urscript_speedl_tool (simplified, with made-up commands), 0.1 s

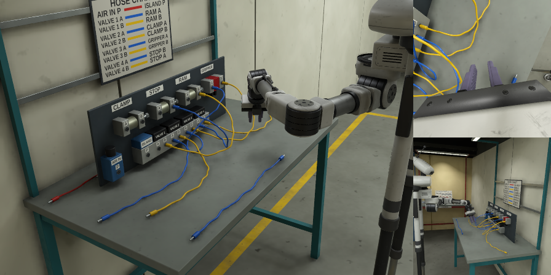R 163 622 1558, 1 86 51, 100 1 -3, 26. Base. Camera 769, -2 41 91, 100 4 0

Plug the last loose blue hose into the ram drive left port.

speedl(in_tool([-0.139, 0.130, 0.048, -0.40, 0.07, 0.57]), a=5)
rq_move(195)
set_base([0.000, 0.000, 0.00])
